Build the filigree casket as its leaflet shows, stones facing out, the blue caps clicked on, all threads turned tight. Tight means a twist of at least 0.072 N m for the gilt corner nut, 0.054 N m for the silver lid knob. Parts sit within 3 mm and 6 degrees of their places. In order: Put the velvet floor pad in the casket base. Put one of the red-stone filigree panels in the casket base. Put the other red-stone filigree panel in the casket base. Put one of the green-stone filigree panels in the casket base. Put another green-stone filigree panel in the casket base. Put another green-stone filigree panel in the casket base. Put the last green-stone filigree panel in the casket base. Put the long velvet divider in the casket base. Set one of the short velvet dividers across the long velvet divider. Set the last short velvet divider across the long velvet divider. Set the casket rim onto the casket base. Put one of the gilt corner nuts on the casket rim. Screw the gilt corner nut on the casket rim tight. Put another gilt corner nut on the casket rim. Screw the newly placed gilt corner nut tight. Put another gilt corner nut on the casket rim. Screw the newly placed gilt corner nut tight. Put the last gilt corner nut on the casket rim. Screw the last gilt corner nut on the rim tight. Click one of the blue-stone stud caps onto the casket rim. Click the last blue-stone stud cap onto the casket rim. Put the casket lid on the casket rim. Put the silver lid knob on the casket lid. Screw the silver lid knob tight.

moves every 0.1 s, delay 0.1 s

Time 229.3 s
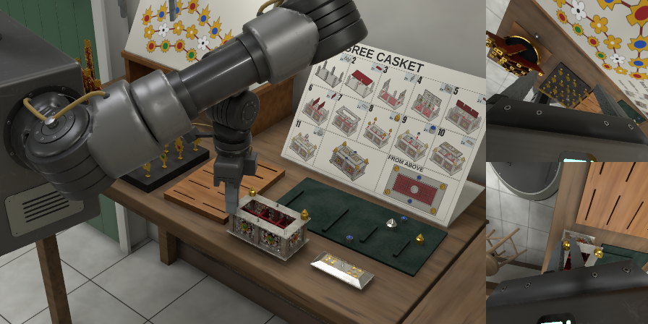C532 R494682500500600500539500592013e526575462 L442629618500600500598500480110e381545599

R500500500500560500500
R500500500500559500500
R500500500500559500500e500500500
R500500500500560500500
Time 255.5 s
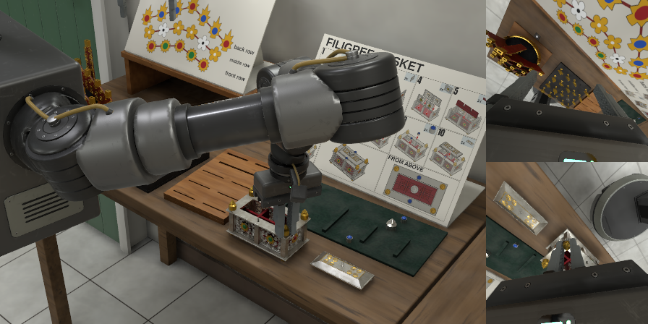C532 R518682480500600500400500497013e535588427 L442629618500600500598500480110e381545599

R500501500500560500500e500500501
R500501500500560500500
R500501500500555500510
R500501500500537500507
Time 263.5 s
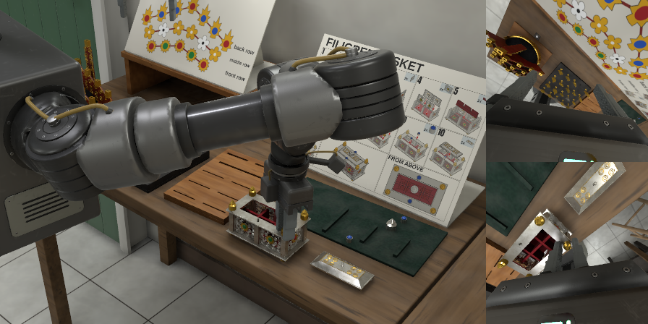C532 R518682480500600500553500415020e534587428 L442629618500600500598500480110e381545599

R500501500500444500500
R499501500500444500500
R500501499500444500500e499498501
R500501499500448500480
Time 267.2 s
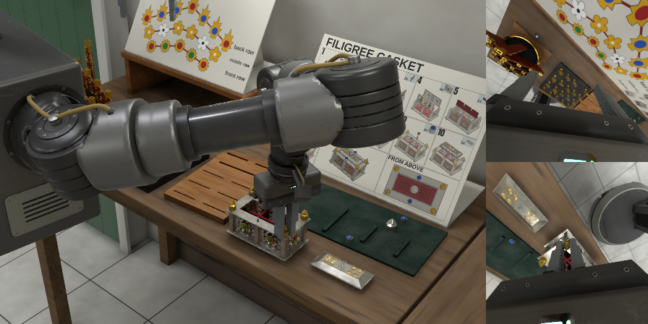C532 R518682480500600500401500485014e535589428 L442629618500600500598500480110e381545599

R501500500500553500510e500500500
R500500500500533500508
hold
R500500500500502500500
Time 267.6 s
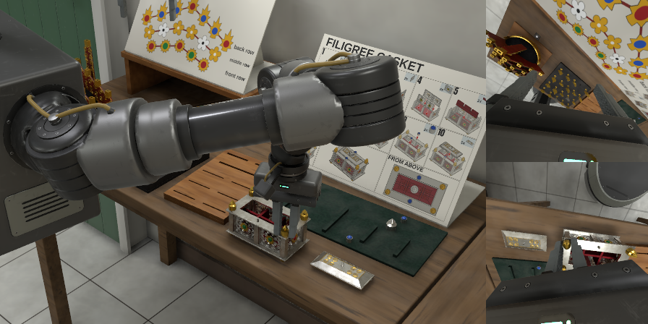C532 R518682481500600500406500535022e535589428 L442629618500600500598500480110e381545599

hold
hold
R500496500
R500490500
R502483501500501500500
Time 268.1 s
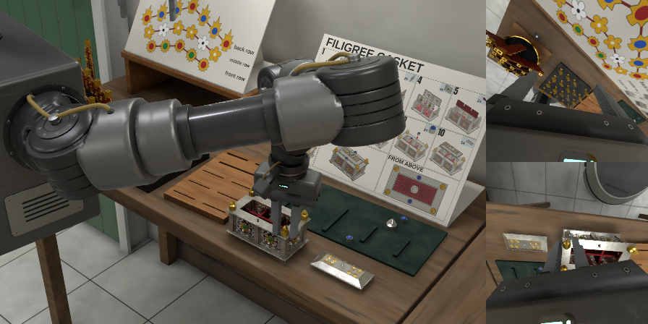C532 R518681481500600500406500535022e535587427 L443629618500600500598500480110e381545600

R506480502500503500500
R512485504500507500500
R519492507500511500500
R527497510500516500500
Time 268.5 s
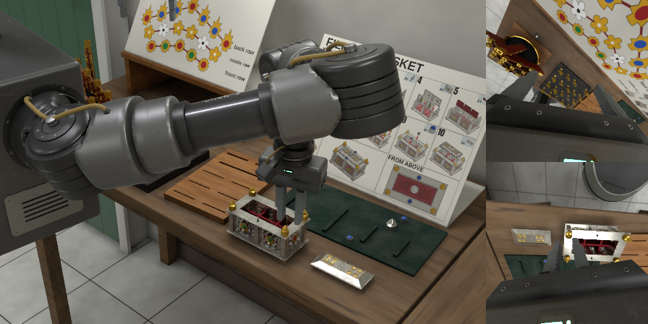C532 R522674482500600500409500542022e534584426 L442628618500600500598500480110e381545599

R533500513500519500500
R537501514500522500500e501502512
R540503515500523499500e501502516
R537510514500521499500e502507517
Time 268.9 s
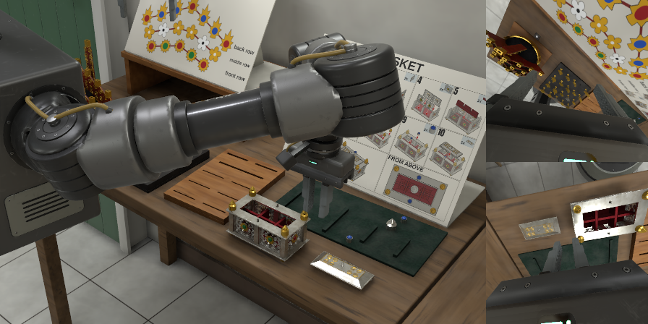C532 R539674488499600500428500570022e534585431 L442629618500600500598500480110e381545599

R530519512500518500500
R523528508500514499500
R517532506500509499500
R509527503500505499500
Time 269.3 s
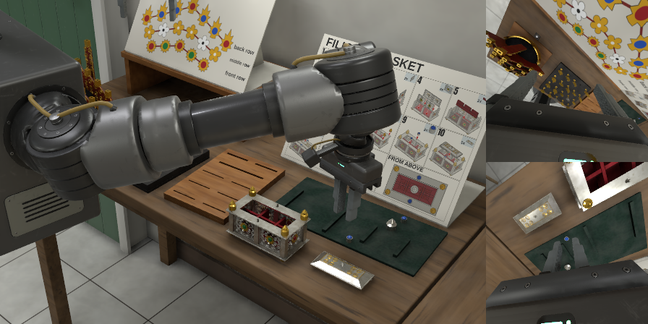C532 R548683492499600499444500583022e536593438 L442629618500600500598500480110e381545599

R504517501
R501508500
hold
hold
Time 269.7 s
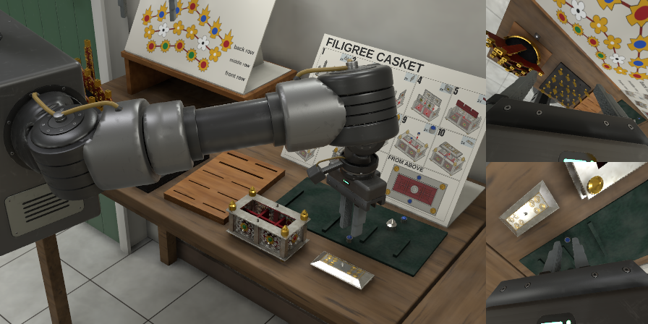C532 R550690493500600499446500584022e536596439 L442629618500600500598500480110e381545599

hold
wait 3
R500503501
R500507501
R500510501
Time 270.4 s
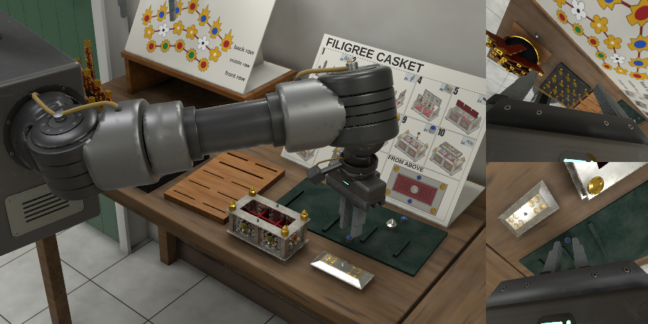C532 R550691493500600499446500584022e536597439 L442629618500600500598500480110e381545599

R500511501
R500510500
R500508500
R500505500
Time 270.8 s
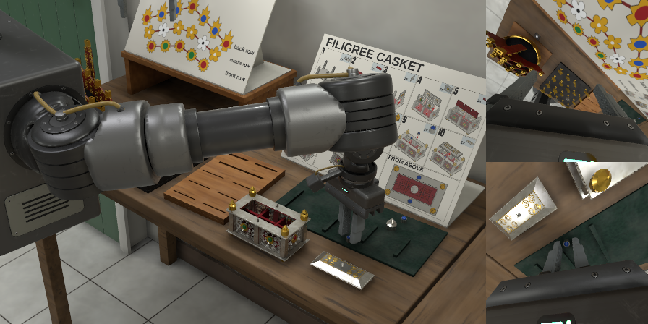C532 R550695493500600499446500584022e537599440 L442629618500600500598500480110e381545599

hold
hold
R500500500500501500478
hold
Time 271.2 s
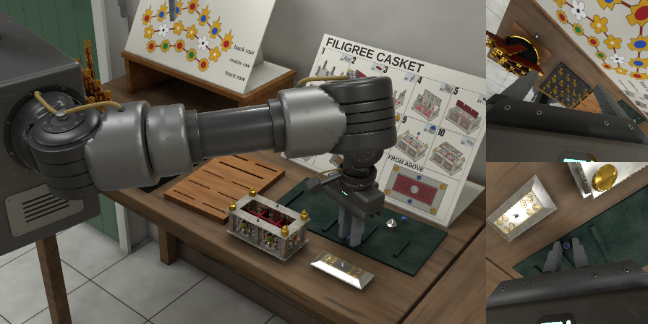C532 R550696493500600499446500584022e537600440 L442629618500600500598500480110e381545599

hold
hold
hold
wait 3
R499494500
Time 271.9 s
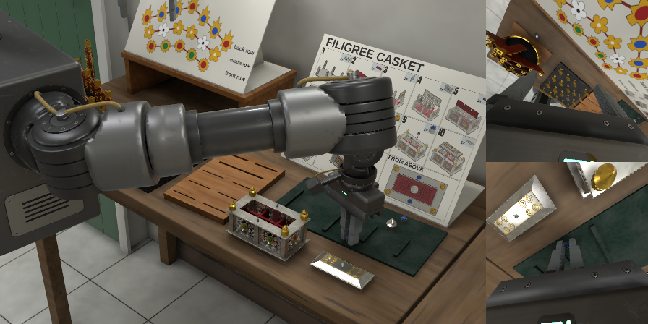C532 R550696493500600499447500585011e537600440 L442629618500600500598500480110e381545599

R499487500501499500500e499490497
R499477500500496500500e498483495
R499468500500493500500e497479496
R498463500500488500500e495474498
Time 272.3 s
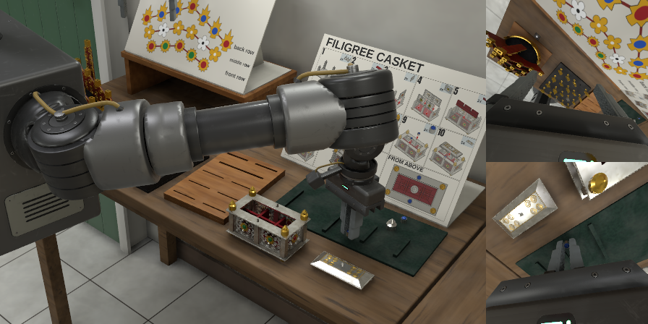C532 R550689493500600500443500582011e536594438 L443629618500600500598500480110e381545599

R496463501500482501500e495476497
R494471501499474501500e495480499
R493482502499468500500e496485501
R492492502500462500500e497489502
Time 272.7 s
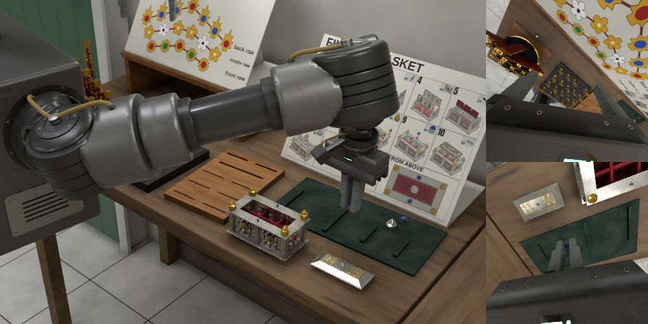C532 R548674494500600500417500555011e534585438 L442629618500600500598500480110e381545599

R491498503500456500500e497491502
R490500503500451500500e497492504
R489500503500449500500e497492504
R488500503500447500500e497491504
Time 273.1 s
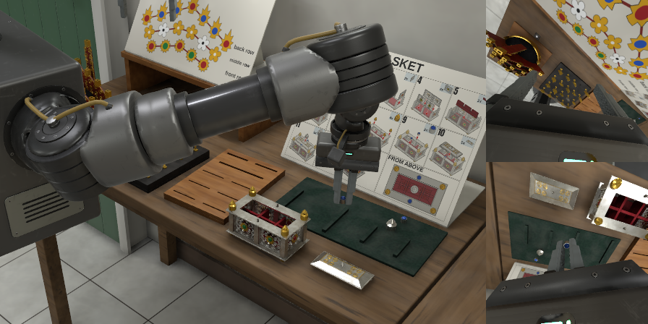C532 R544674495500600500400500498011e533581439 L442629618500600500598500480110e381545599

R489500503500446500500
R489500503500446500500e500500502
R489500503500447500500e500501501
R489500503500447500500
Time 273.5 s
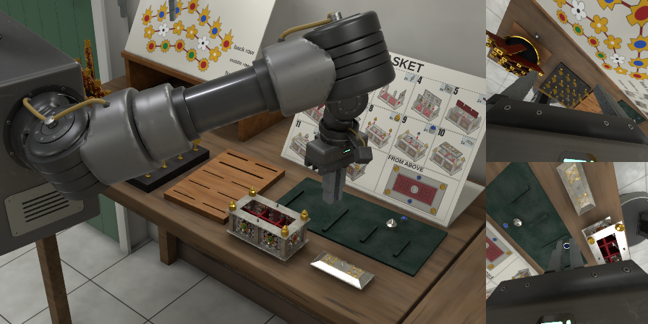C532 R539674496500600500439500421011e532580440 L442629618500600500598500480110e381545599

R488499503500446500500
R488499503500446500500e500500502
R489500503500446500500e501502502
R490500503500446501500e499498504
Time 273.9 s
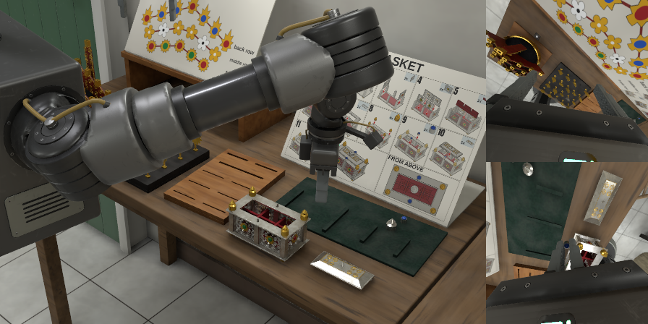C532 R534674497500600500504500400011e532579441 L442629618500600500598500480110e381545599

R489500503500446501500e497493505
R488500503500447500500e498495504
R488499503501446500500e500502502
R489500503500446500500e500501503
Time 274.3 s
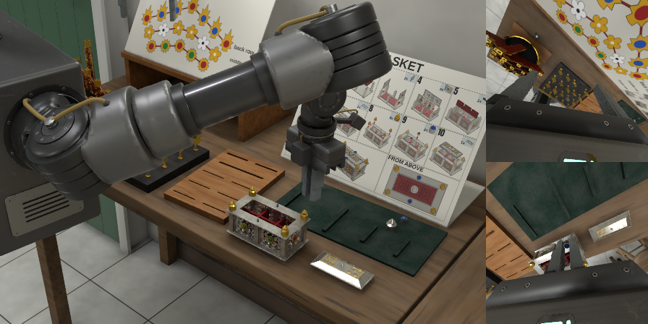C532 R530674499500600500575500434011e531578443 L442629618500600500598500480110e381545599

R490500503500447500500
R489500503500447500500
R488500503500446500500
R488500503500446500500
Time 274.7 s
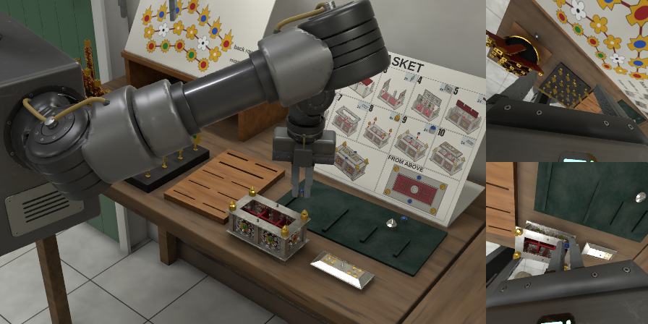C532 R525674500500600500600500507011e530576446 L443629618500600500598500480110e381545599

R489500503500446501500
R489500503500447501500e500501504
R490500503500450500500
R491500502500454500500
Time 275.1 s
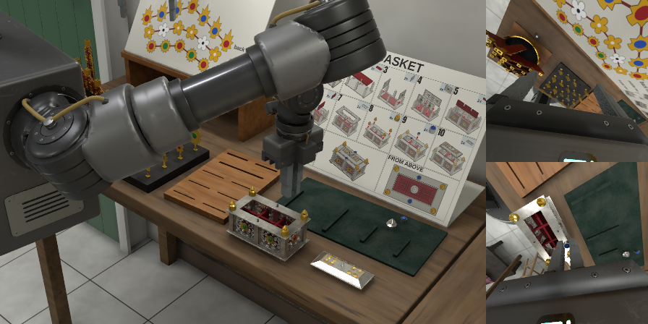C532 R520674501500600500565500576011e530576448 L442629618500600500598500480110e381545599

R491499502500459500500
R492499502500466500500
R494500501500472500500
R496503501500479500500
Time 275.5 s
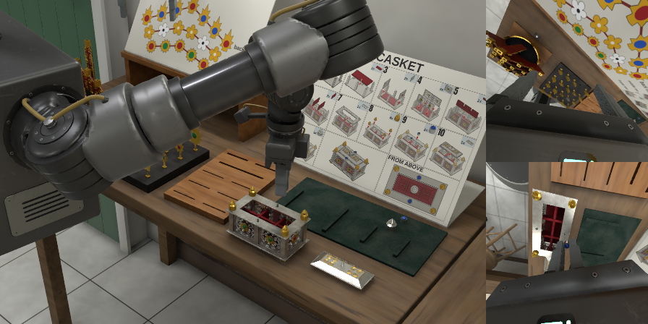C532 R517674502500600500514500599011e529575450 L442629618500600500598500480110e381545599

R497505501500485500500
R498505500500491500500
R499504500
R500503500500499500500
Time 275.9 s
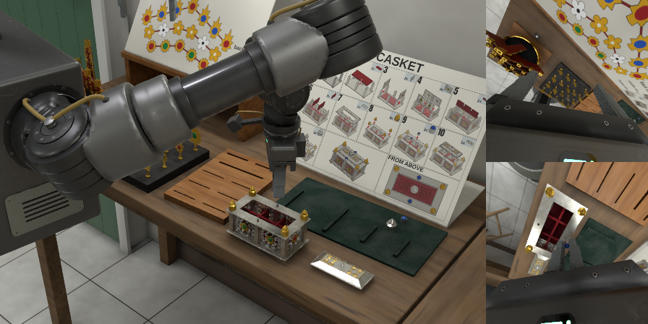C532 R516676502500600500494500600011e529576451 L442629618500600500598500480110e381545599

hold
hold
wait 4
R499500499
R499502498
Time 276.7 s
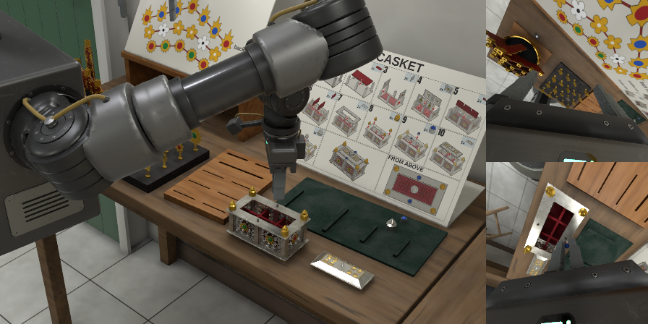C532 R516676502500600500494500600011e529576451 L442629618500600500598500480110e381545599

R499503498
R500504498
R500505499
R500505500
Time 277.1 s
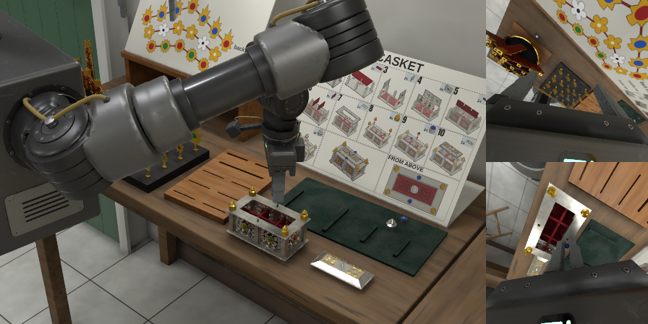C532 R515678502500600500494500600011e530577451 L442629618500600500598500480110e381545599

R500505500
R500505500
R500505500
R500505500
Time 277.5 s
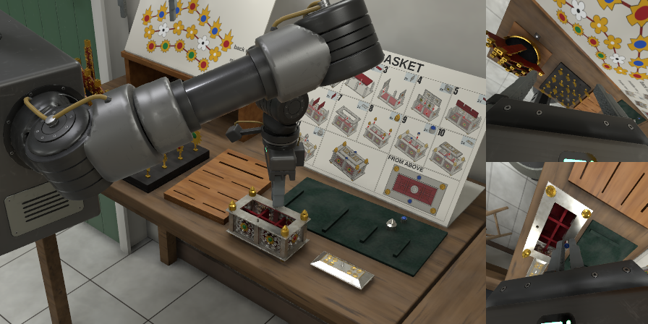C532 R515680502500600500494500600011e530579451 L442629618500600500598500480110e381545599

R500503500e499499502
R500500500
hold
hold
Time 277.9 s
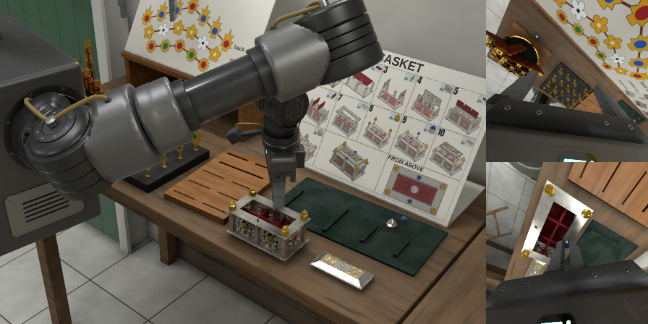C532 R516680502500600500494500600011e530578452 L443629618500600500598500480110e381545599

hold
hold
hold
R500502500
R500503500
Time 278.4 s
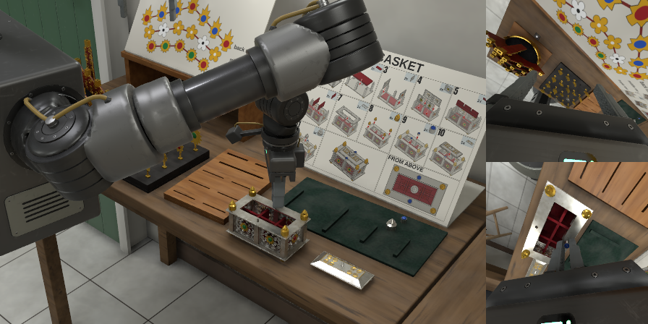C532 R516681502500600500494500600011e530578452 L442629618500600500598500480110e381545599

R499503500
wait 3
R499502499
R499503499
R499504500
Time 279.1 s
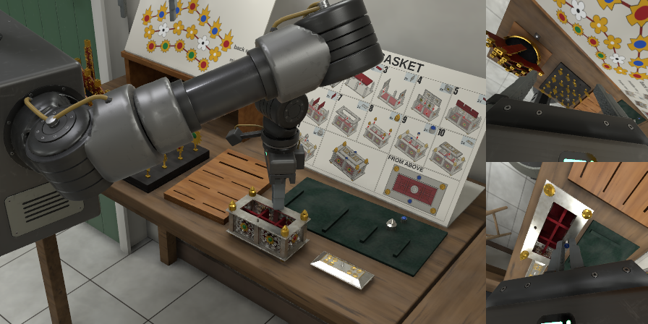C532 R516681502500600500494500600011e530579452 L442629618500600500598500480110e381545599

R499505500
hold
hold
hold
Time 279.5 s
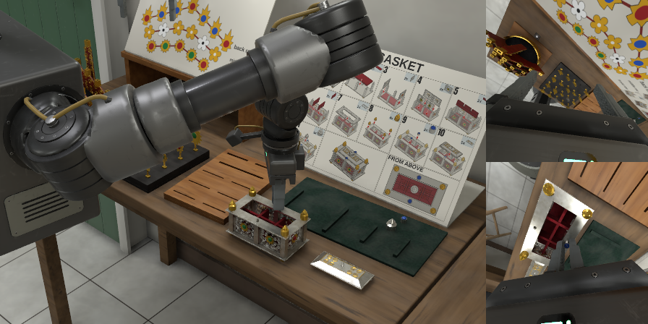C532 R516682502501600500494500600011e530579452 L442629618500600500598500480110e381545599

hold
R499502499
R499500499500500501510
R499499499500500501509
hold
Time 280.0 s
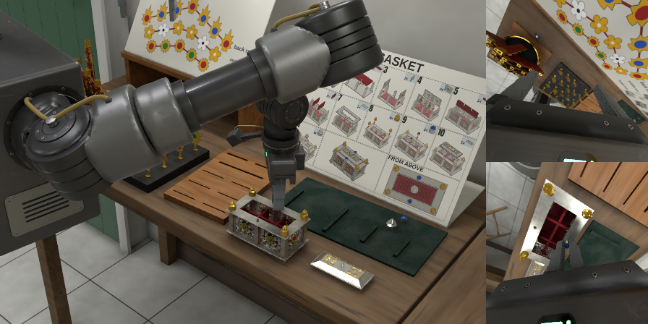C532 R516682502500600500494500600018e530579452 L443629618500600500598500480110e381545599

R499499500
hold
hold
hold
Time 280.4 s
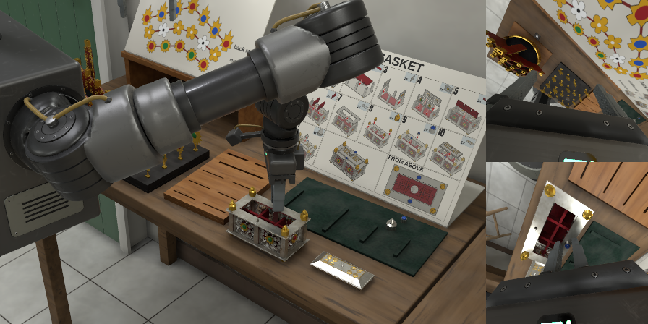C532 R515682502500600500494500600020e530579452 L442629618500600500598500480110e381545599

hold
R500496500
R500492500
R503489500500501500500
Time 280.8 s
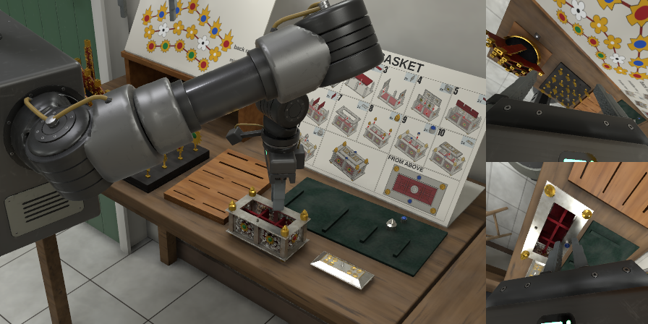C532 R516679502500600500494500600020e530578451 L442629618500600500598500480110e381545599

R507489500500503500500
R515493501500507500500
R523497502500511500500
R531500503500515500500
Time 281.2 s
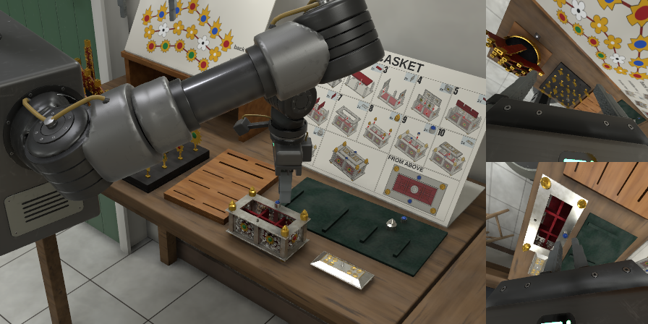C532 R523677503499600500506500600020e530577449 L442629618500600500598500480110e381545599

R539500504500519500500
R548500505500523499500
R555501505500526499500
R561501506500529500500
